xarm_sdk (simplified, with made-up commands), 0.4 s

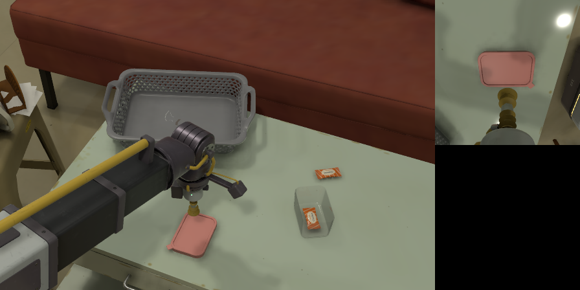R 250 648 513, 0 0 -100, 23 -97 0, 40. Camera 548 -75 1504, -23 66 -71, 94 34 2
arm.set_servo_cartesian([250.4, 648.4, 512.8, 179.8, -0.2, 13.4])
arm.set_gripper_position(850)

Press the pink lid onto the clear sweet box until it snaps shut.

arm.set_servo_cartesian([250.8, 649.9, 466.4, 179.8, -0.3, 13.4])
arm.set_gripper_position(0)
